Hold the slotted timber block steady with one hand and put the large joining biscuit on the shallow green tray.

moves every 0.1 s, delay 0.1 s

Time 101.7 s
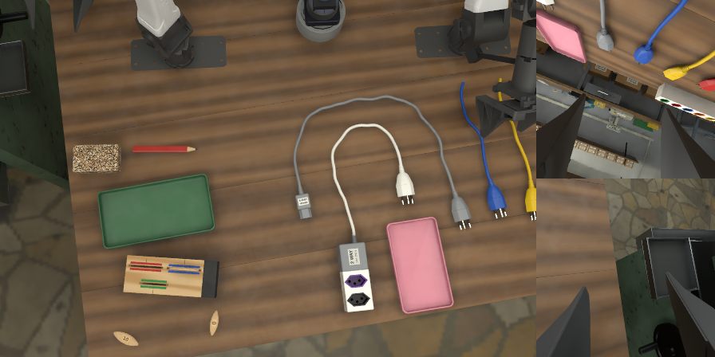C580 R406738357471574439414452483075 L610737309501564423596522519075

hold
R502500496501495503500 L498498495498499500500
R506501489503486507485 L494495488496498499485
R510501480504476512500 L483493480494499498500
R515501471506466517485 L469490473493503498481
R518501463506458521500 L456490468492506497500
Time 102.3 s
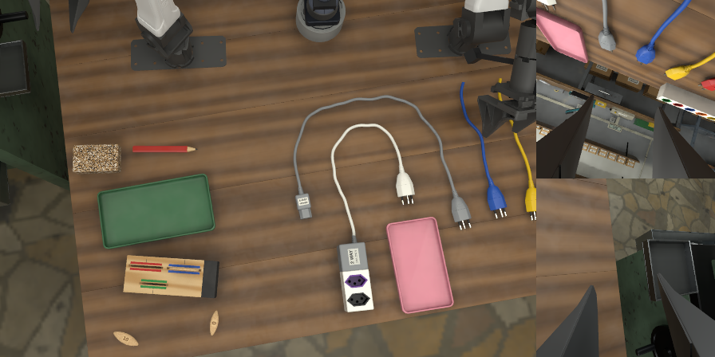C580 R406738355473574438416450478060 L608737309500564423596521518060

R521500457506453524479 L446491465492509498485
R524500451505449526500 L441491464492510498500
R527499447503447527500 L439489462492511498485
R529498445501446528500 L438487461491511499500
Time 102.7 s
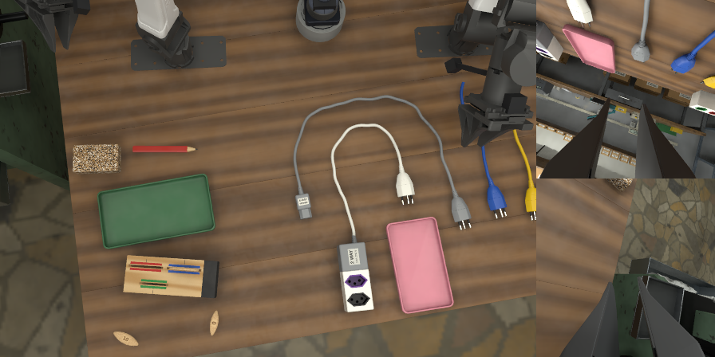C580 R410739345484575435439441447024 L594738303492563423598519505030

R530498445498445529500 L436485462490512499485
R529499445496445529500 L434485463490512500500
R529500444494445529500 L431487464491513500500
R529501443492444529500 L429488464491513500500
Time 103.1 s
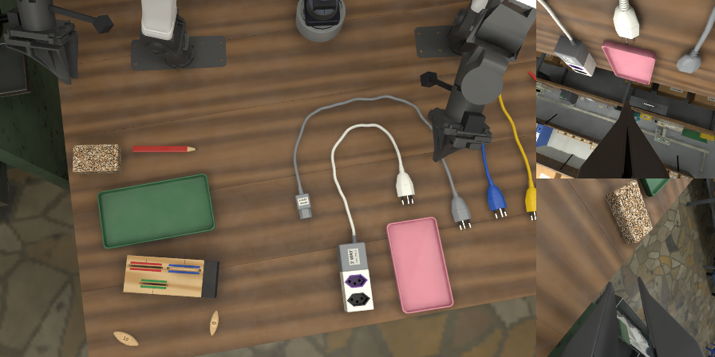C580 R417738331501575433485434426024 L578739297483562424598516491000

R529501443490444528500 L428489463492513500500
R528501444488445527500 L429489462492513499500
R527501444487445527500 L430490462492514499500
R524499445485445526500 L430491463492515498500
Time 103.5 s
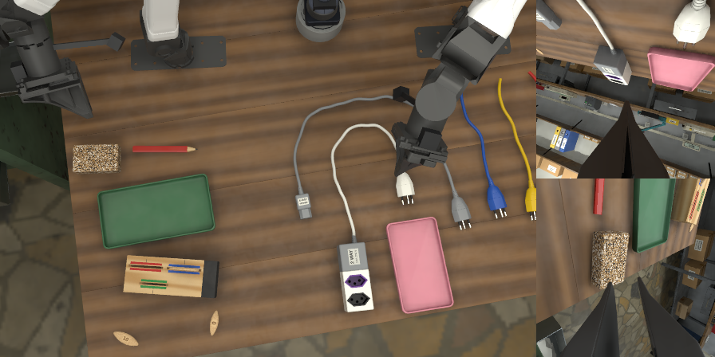C580 R427740316520574435535433435024 L560740290474561426597514478000

R522499444483444525500 L430494465492515498500
R521499444482444524500 L429496468493516498500
R522501445481443522500 L429498469493517498500
R522501447480443521500 L429500471494517498500
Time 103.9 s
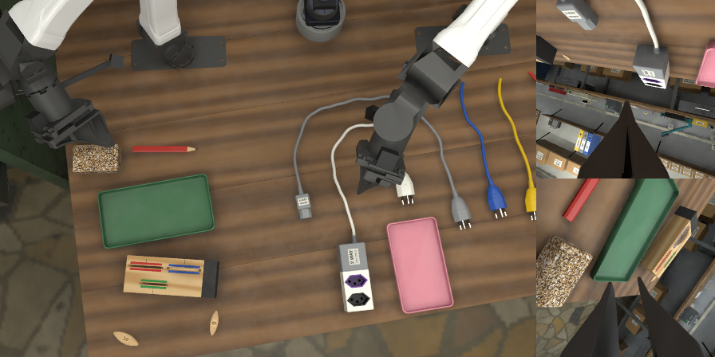C580 R435740303537573442572438469024 L543740282467560427593511466000

R523502448479442520500 L429501471494518498500
R524502448477442518500 L428502472495518498500
R527502449477441516500 L427505473495519498500
R529503451477441513500 L427507475496519498500
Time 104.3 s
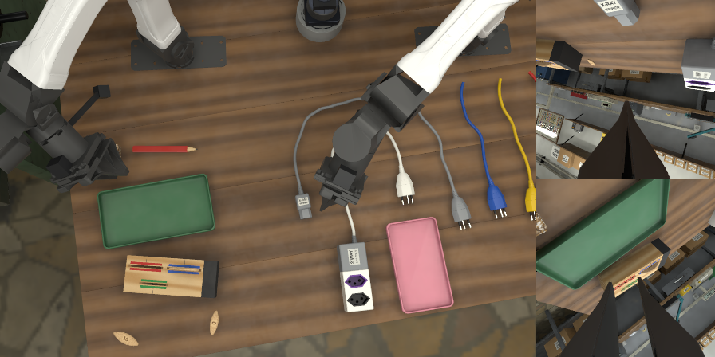C580 R441740289551572453586451517024 L526741274459558430589507454000

R530504453477441511500 L428510477497519497500
R530505454477441509500 L430512478498519497500
R529506453476442507500 L432514479498519496500
R529506453477445505500 L437516480499518496500
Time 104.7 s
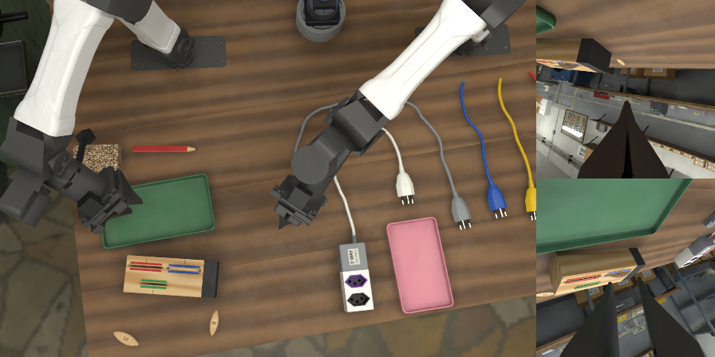C580 R448741276561572467571468563024 L507742266450555433582505442000

R528506454477449503500 L441518482499518496500
R527506458479455501500 L447520485499516496500
R524507464482462500500 L453521489500515496500
R521508469485469499500 L459519493500513497500
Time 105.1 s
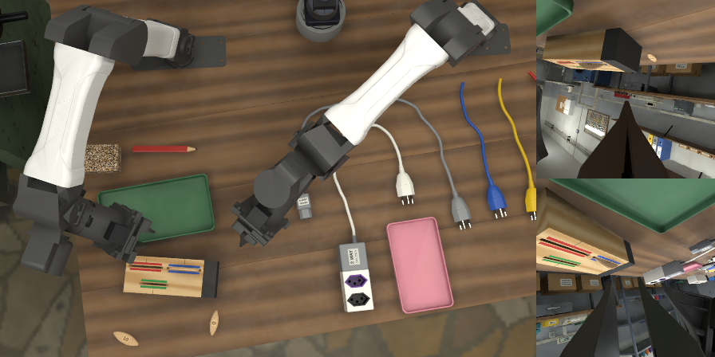C580 R454742262568571483537487592024 L491742259441552438574502432000

R517509473488476499500 L465516495499511498500
R513508479491483498500 L473513499
R509507486494488498500
hold
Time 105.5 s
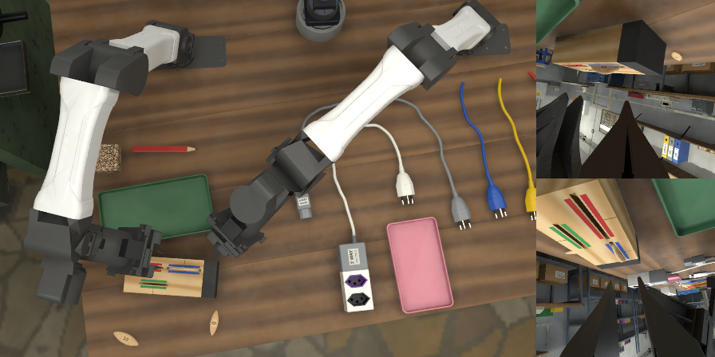C580 R458744253570571490514500599024 L481744255436551442568501427000

hold
R506502498 L496512503
R510505497503500498500 L497518495502503499500
R516510496506501498500 L498524486502503501500
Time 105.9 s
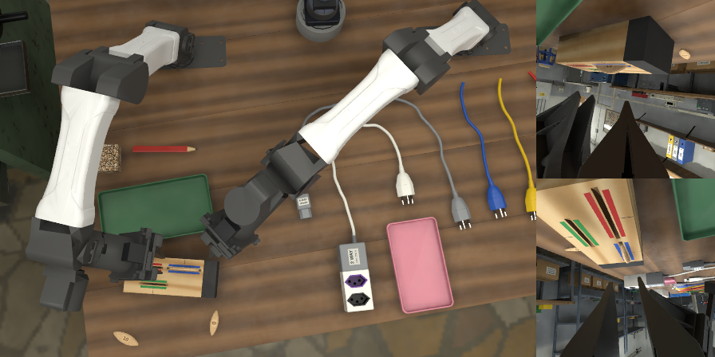C580 R459745252570571492509503600024 L479744255435550443567500425000

R524515494508501498500 L497529480
R529519494509499498500 L496534478501502501500
R528523493508498498500 L498538479501501500500
R523524492506498498500 L501543485502501499500
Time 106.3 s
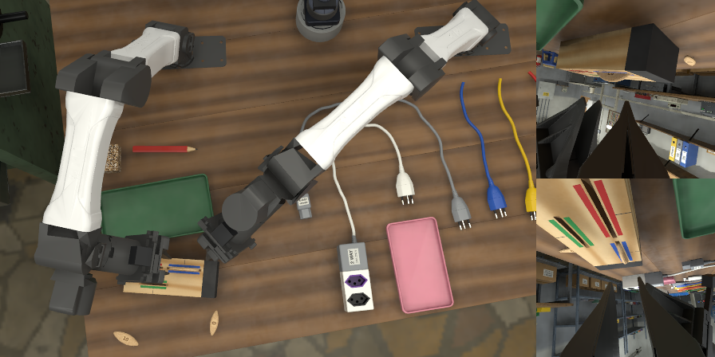C580 R462746251571571495508499600024 L477748252434550444565502424000

R515523492503498498500 L504546495504501496500
R508521491501498499500 L506547503506502494500
R503519491 L510554510508502491500
R501518491499498500500 L514562515511502488500
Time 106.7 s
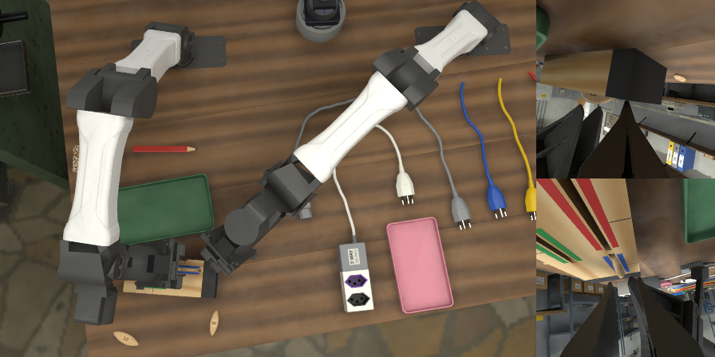C580 R467752251571570501506493600024 L478754249434551444566502425000

R501515492 L516564516512501487500
R501512493
L517563516
hold
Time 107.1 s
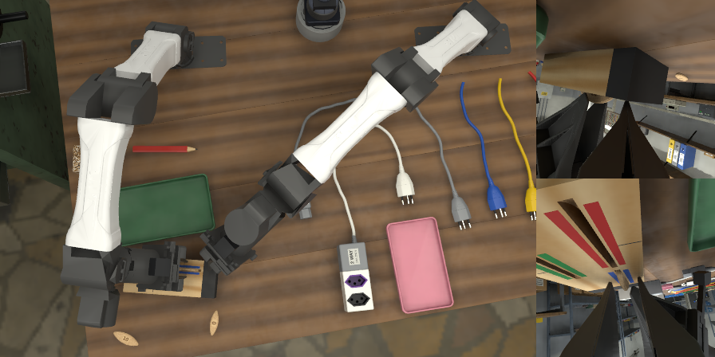C580 R467754250571570501505493600024 L478754249434550444566502425000

hold
R501508495499499500476
hold
hold
hold
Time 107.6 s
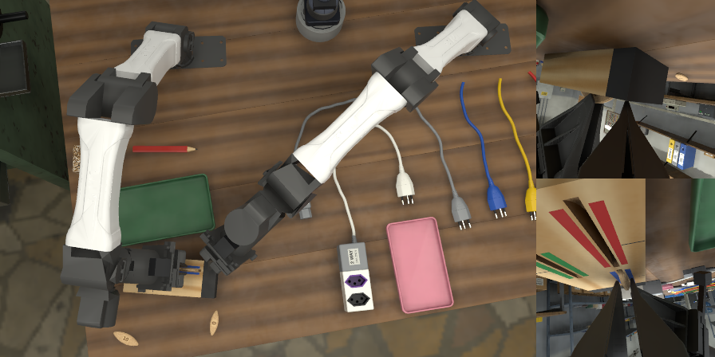C580 R467754250571570501505493600004 L478754249434550444566502425000

R501507496
R502501499501499499500
R504495502502499499500
R504491501501500499500
R504488500500500499500
R503488499
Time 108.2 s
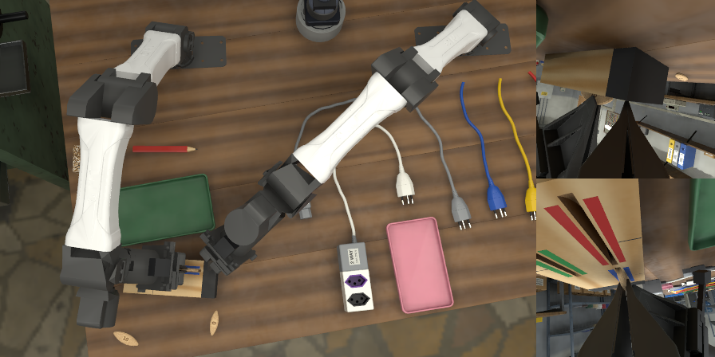C580 R467754250571570502505492600003 L478754249434550444566502425000

hold
R503491499
hold
hold
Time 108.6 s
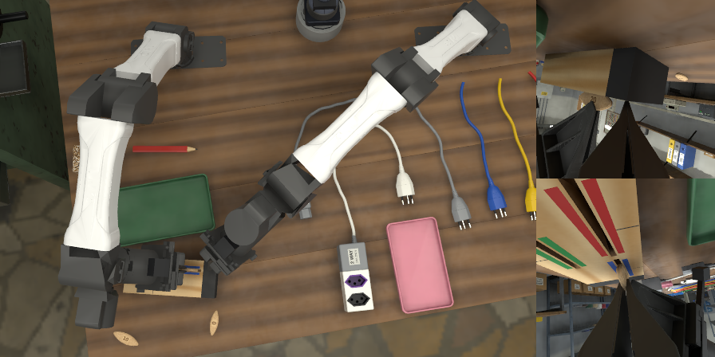C580 R467752250571570502505492600003 L478754249434550444566502425000

hold
R503490499499502499500
R503486500498504499500
R502480497496504500500
R500476493492504501500
R493476488486504503500
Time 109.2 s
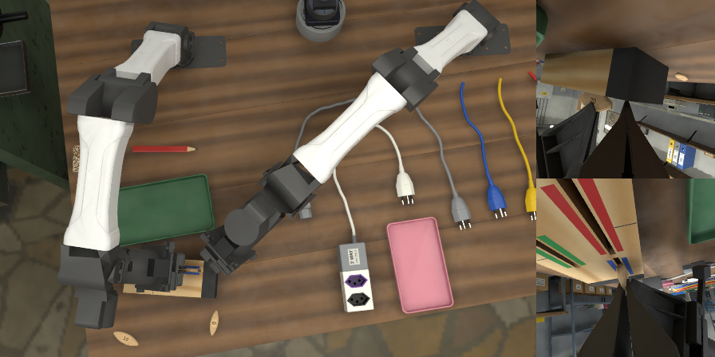C580 R467752250571570501507492599003 L478754249434550444566502425000

R484480485481505506500
R475486497479508508500
R468491513479512510500
R461500534482515511500
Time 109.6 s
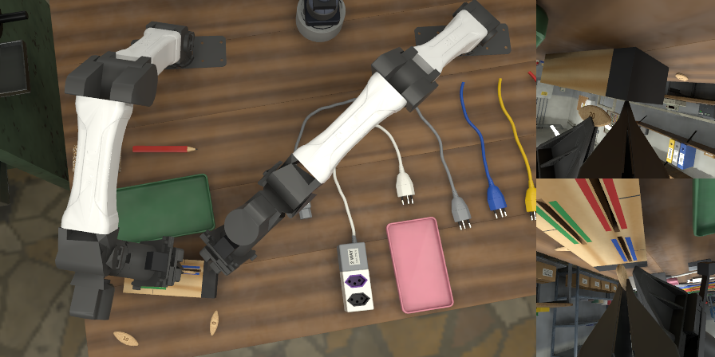C580 R466748250569571491510504599003 L478754249434550444566502425000

R460506550484517512500
R462510552486516511500
R467514548487515511500
R472517537489512509500
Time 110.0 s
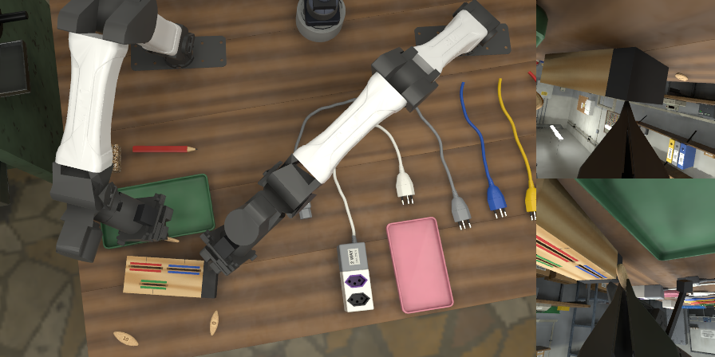C580 R457751266562575476522512597003 L478754249434550444566502425000

R477518526491510508500
R483516518493508507500
R487514514496506505500
R491508508
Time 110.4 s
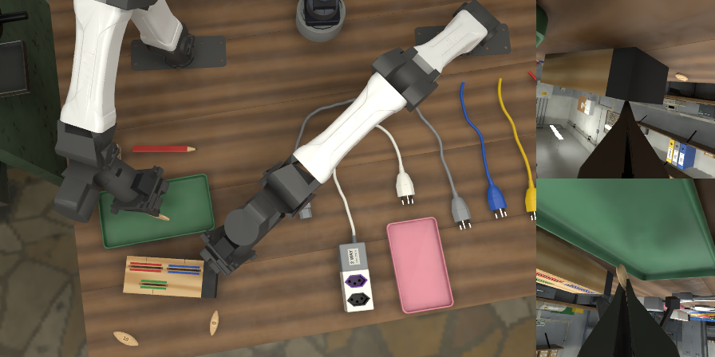C580 R453756276556576468529518594003 L478754249434550444566502425000

R492503503
R493500500497503503500
R494498498
hold
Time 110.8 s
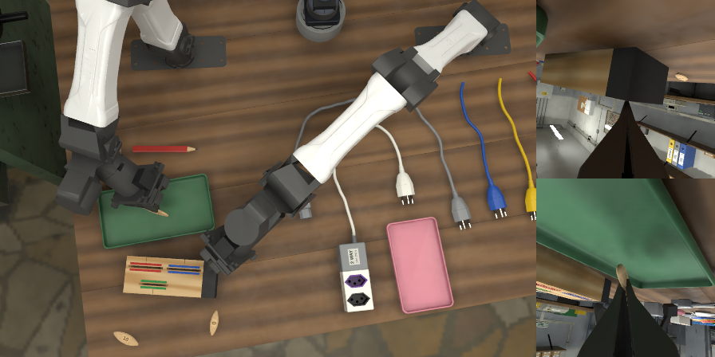C580 R452758278555577466530519593003 L478754249434550444566502425000

R495500499
R497510501500502501500
R499520504503502499500
R502526511506501498500
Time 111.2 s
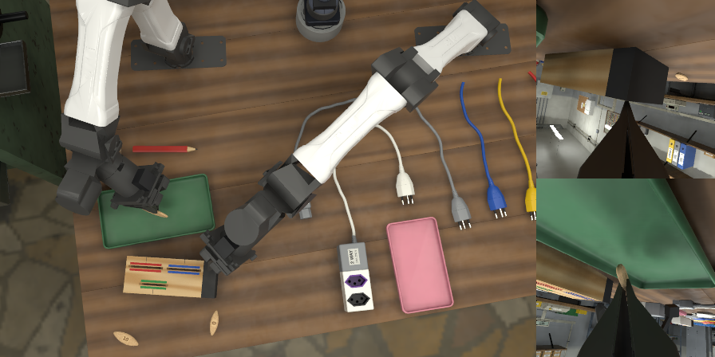C580 R452759277554577465531520593003 L478754249434550444566502425000

R504527516509501497525
R504524516510501497500
R503517514
hold
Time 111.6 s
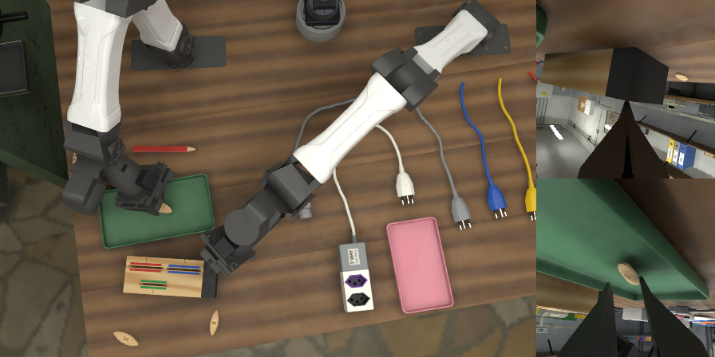C580 R453764280556577469531515594028 L478754249434550444566502425000

R501505508504501499514 L516559515512501488500
R499489507502501500500 L512542512509501491500
R498472507501501500518 L507520507505500495500
R501459512502500499500 L504495505500500500500
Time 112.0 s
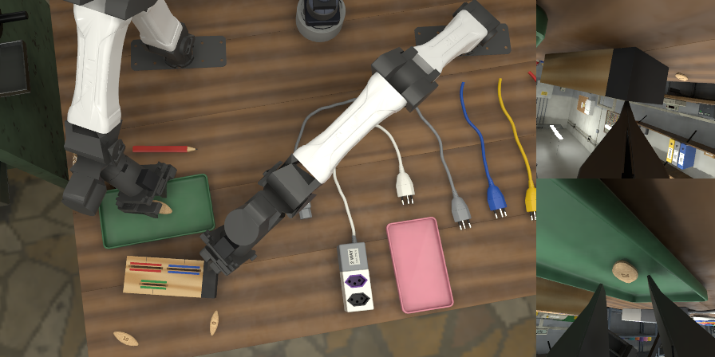C580 R453764281556577470531514594053 L478754248434550444566503425000

R503448518502499499515 L503472505497500504540
R505440522499498499500 L513459514496500504500
R507439530498498499500 L524450525497500503540
R507443536498499499500 L535446533497500503539
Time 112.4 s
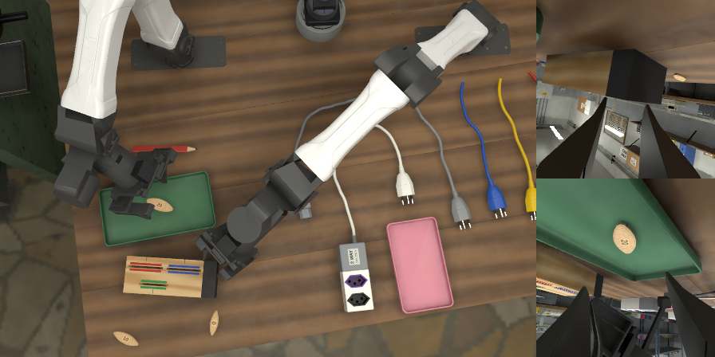C580 R453753283556577470531514594075 L479753250434551444566503425047

R506448537498499499500 L541443537497500503500
R504453530496500499500 L540448536497500503500
R502460522495500500500 L537458532
R501471514 L526473524498500502500
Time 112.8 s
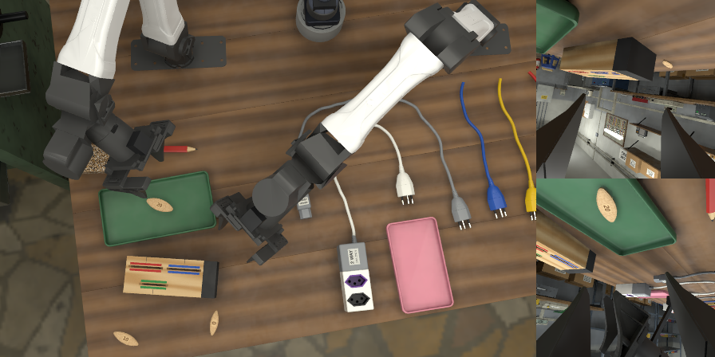C580 R454741291555577467531517593075 L491743261435552445566503425075

L517486515
R501487504
hold
R501491500
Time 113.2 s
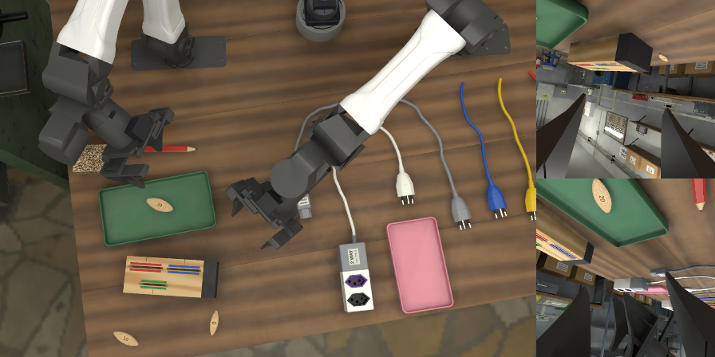C580 R454737294554577467531518593075 L496740265435552445566503425075

hold
hold
hold
hold
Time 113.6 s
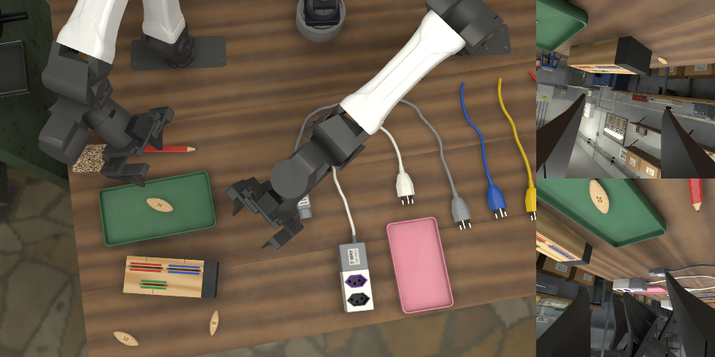C580 R454737295555577467531518593075 L496741265435553445566503425075

hold
hold
hold
hold
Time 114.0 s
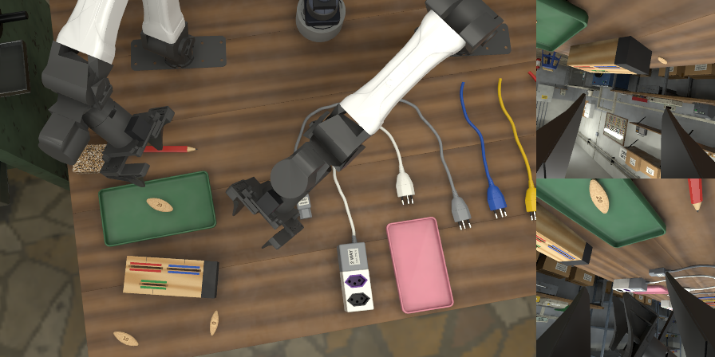C580 R454737295555577467531518593075 L496741265435553445566503425075

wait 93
R501492498497499499500
hold
hold
hold
hold
hold
hold
hold
hold
hold
hold
hold
hold
hold
hold
hold
hold
hold
hold
hold
hold
hold
hold
hold
hold
hold
hold
hold
hold
hold
hold
hold
hold
hold
hold
hold
hold
hold
hold
hold
hold
hold
hold
hold
hold
hold
hold
hold
done
